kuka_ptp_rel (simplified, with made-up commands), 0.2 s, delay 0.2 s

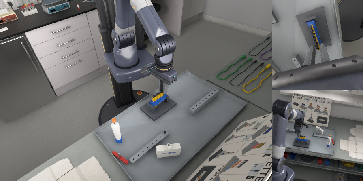R joints -4 28 96 0 56 -101, 465 26 105, 0 0 -100, -97 -25 0, 17. Torso joints 429. Base. Camera 990 -292 669, -69 25 -68, 41 91 -8

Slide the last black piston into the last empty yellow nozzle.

PTP_REL {A1 0.44, A2 -0.40, A3 -1.95, A4 -0.03, A5 2.42, A6 -0.42}
GRIP(19.6)
